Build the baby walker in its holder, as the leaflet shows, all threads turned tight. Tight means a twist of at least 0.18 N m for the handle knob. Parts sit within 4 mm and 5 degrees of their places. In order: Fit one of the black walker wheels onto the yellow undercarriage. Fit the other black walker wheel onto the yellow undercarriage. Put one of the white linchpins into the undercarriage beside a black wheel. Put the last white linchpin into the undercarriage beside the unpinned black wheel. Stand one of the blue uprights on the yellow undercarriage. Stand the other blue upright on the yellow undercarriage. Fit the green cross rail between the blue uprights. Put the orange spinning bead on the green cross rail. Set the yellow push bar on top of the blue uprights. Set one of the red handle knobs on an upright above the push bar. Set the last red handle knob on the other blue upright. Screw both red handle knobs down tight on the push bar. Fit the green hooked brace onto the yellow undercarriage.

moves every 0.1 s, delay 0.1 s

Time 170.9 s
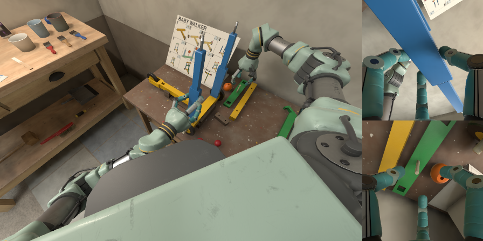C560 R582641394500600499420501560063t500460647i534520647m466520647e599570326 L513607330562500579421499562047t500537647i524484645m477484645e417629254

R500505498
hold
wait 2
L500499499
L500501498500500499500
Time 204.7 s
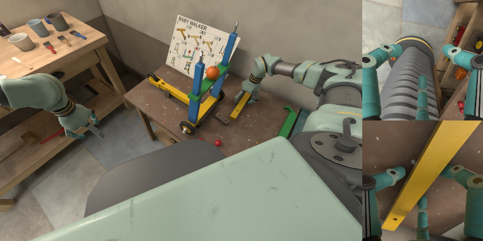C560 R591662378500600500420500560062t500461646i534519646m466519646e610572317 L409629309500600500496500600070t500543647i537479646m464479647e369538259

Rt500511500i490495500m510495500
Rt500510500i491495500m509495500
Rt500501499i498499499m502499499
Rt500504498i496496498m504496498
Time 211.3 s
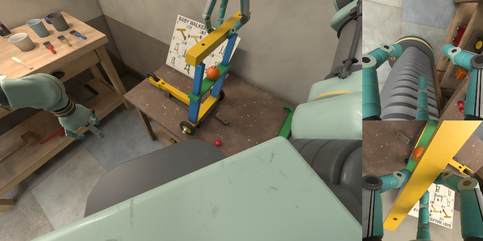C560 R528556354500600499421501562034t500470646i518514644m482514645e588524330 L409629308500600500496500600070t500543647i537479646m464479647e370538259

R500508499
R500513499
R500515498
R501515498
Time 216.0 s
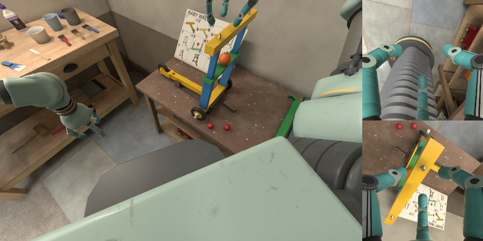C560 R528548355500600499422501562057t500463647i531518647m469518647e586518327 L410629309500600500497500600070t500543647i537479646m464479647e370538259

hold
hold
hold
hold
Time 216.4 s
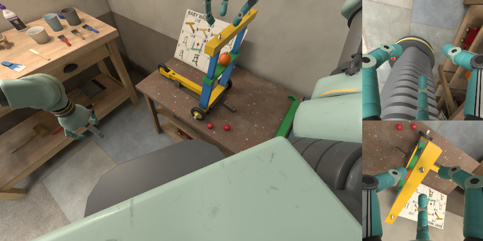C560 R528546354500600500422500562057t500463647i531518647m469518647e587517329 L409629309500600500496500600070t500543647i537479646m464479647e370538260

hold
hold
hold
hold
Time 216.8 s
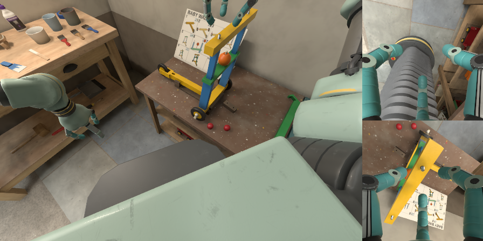C560 R528547354500600499422500562057t500463647i531518647m469518647e586517328 L409629308500600500496500600070t500543647i537479646m464479647e370538259

R504501493t500501500i499499500m501499500
R510505489499499500500t500505499i494496499m506496499
R521512480498498499500t500503500i498498500m502498500
R531519474497496499500t500503499i496498499m504498499
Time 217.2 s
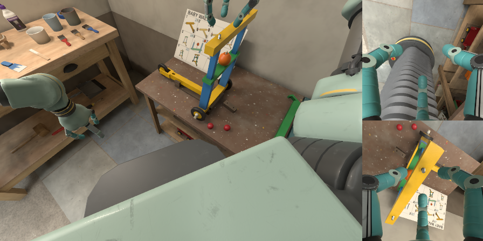C560 R529547353500600499422500562053t500465646i530517647m470517647e588518328 L409629309500600500496500600070t500543647i537479646m464479647e370538259

R541530470497494499500t500500501i501501500m499501500
R547541471497492499500
R546554479497490499500
R542564488496487499500
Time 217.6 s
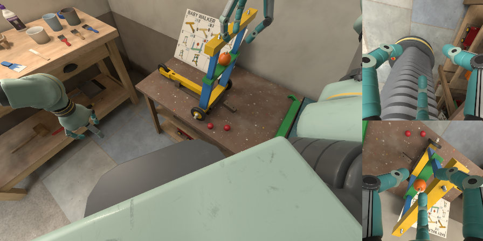C560 R540556345501600497418503558049t500467647i528516646m472516646e599525323 L409629309500600500496500600070t500543647i537479646m464479647e370538259

R534573497497483500500
R526578502498480500500
R519582502500476501500
R514584499501473501500
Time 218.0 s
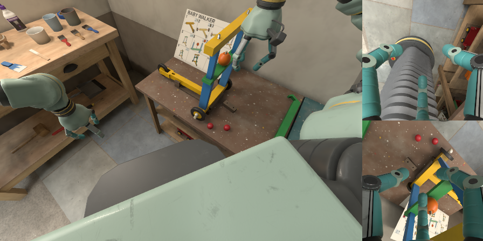C560 R552578343502600493410505543050t500467647i529517646m471517646e611539317 L409629309500600500496500600070t500543647i537479646m464479647e370538259

R510585493502470502500
R508585488502468503500
R507584482503469503500
R506583477503471503500
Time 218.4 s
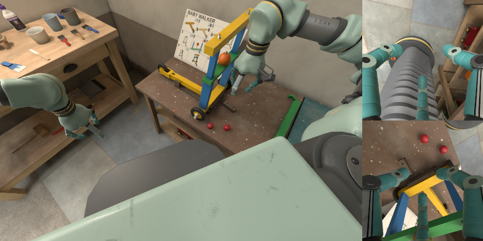C560 R556606342503600495401503513050t500467647i529517646m471517646e617551313 L409629309500600500496500600070t500543647i537479646m464479647e370538259

R505580474503475502500e508519490
R504576473502478502500
R504566476502483502500
R503555480502488501500
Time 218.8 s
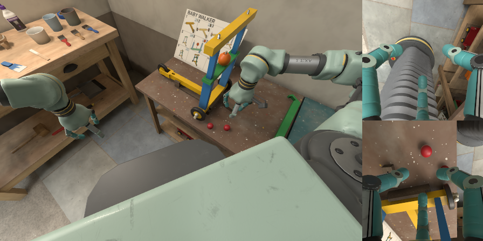C560 R558633335501600499401501483050t500467647i529517646m471517646e620558309 L409629309500600500496500600070t500543647i537479646m464479647e370538260

R502539486501493501500
R501526491501496501500
hold
R500505498
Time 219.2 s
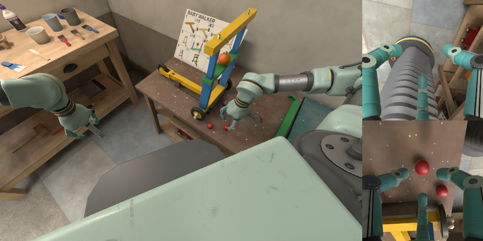C560 R559648330500600500404500472050t500467647i529517646m471517646e620563308 L409629309500600500496500600070t500543647i537479646m464479647e370538260

hold
hold
hold
L500499499
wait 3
R500501499
R500506500
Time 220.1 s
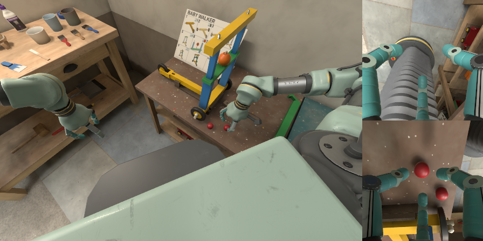C560 R559650330500600500404500471050t500467647i529517646m471517646e620563308 L409629309500600500496500600070t500543647i537479646m464479647e370538260

R500513500500500499500
R500520499
R500523499
R500523499
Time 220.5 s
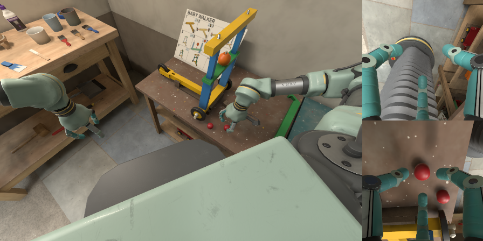C560 R559653330500600500404500471050t500467647i529517646m471517646e619565309 L409629309500600500496500600070t500543647i537479646m464479647e370538260

R500518499
R500513499
hold
hold
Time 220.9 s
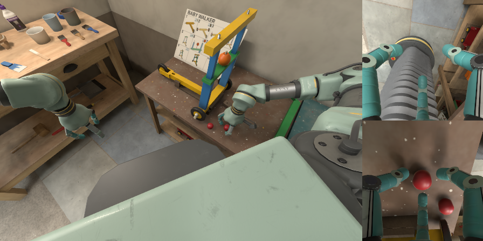C560 R559660330501600500404500471050t500467647i529517646m471517646e617568311 L409629309500600500496500600070t500543647i537479646m464479647e370538260

hold
hold
Rt500506499i497498500m503498500
Rt500513499i490494500m510494500
Rt500513499
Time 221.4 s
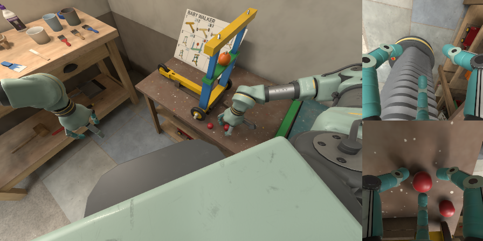C560 R559661331500600500404500471049t500468647i528516646m472516646e617568311 L409629309500600500496500600070t500543647i537479646m464479647e370538260

Rt500512500i490494500m510494500
Rt500504500i496498500m504498500
Rt500500499i498499499m502499499
Rt500504498i494496497m506497497
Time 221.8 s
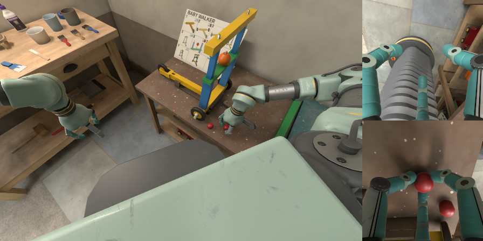C560 R559661331501600500404501471028t500480647i520512647m480512647e617568311 L409629309500600500496500600070t500543647i537479646m464479647e370538260

Rt500507496i490494495m510494495
Rt500509496i489494495m510494495
R500495499
R500490499i490493495
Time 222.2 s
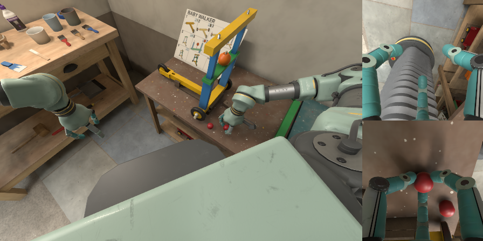C560 R559661331501600500404500471027t500480646i519512646m481511646e617568311 L409629309500600500496500600070t500543647i537479646m464479647e370538260

R500482499t500507497
R500477499
R499476499
R499480499
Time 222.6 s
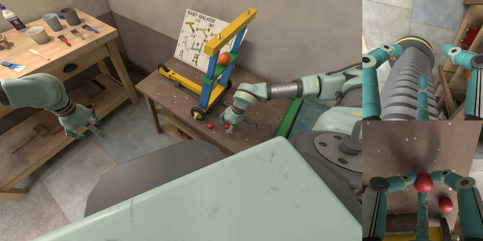C560 R559657330501600500404501471027t500480646i519511646m481511646e618566310 L409629309500600500496500600070t500543647i537479646m464479647e370538260

hold
hold
hold
R500498499
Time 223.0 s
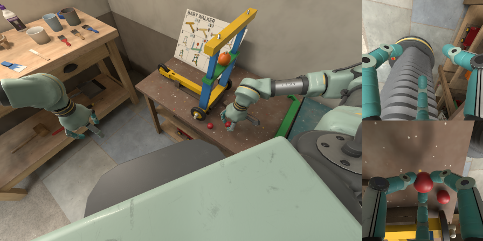C560 R559653331500600500404500471027t500480646i519511646m481511646e619565309 L409629309500600500496500600070t500543647i537479646m464479647e370538260

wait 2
R500497499e498496503 L500497499
R500491499e498491503 L500491499e501493501
R500482499e499484502 L500482499e501485501
R499472499e500478500 L500472499e500477500
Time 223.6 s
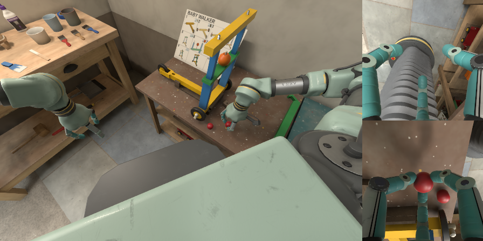C560 R559652331500600500404500471027t500480646i519511646m481511646e619564309 L409629309500600500496500600070t500543647i537479646m464479647e370538260

R499468498e500473500 L500468498e500473500
R499466498e499470501 L499466498e500470501
R500468498e498469502 L499469498e501470502
R500468499e498469502 L499469499e501470502
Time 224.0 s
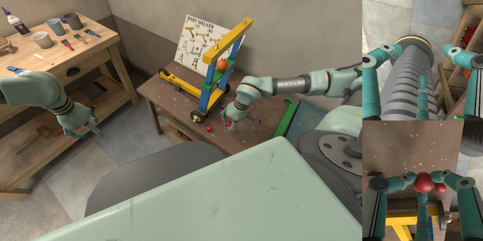C560 R559651330500600500404500471027t500480646i519511646m481511646e620565309 L409627309500600500496500600070t500543647i537479646m464479647e370538259

R500469499e498470502 L500469499e501471502
R499470499e498471502 L500470499e501472502
R499475499e497473503 L500476499e501476503
Re497481504 L500485499e501485504
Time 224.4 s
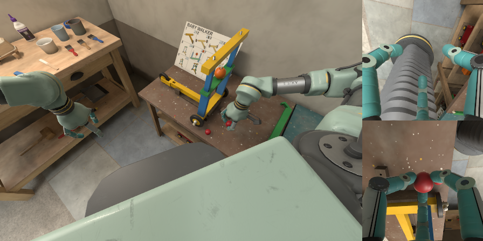C560 R559651330501600500404500471027t500480646i519511646m481511646e620565308 L409628309500600500496500600070t500543647i537479646m464479647e370538259

Le500493502
R500498499
L500499498
hold
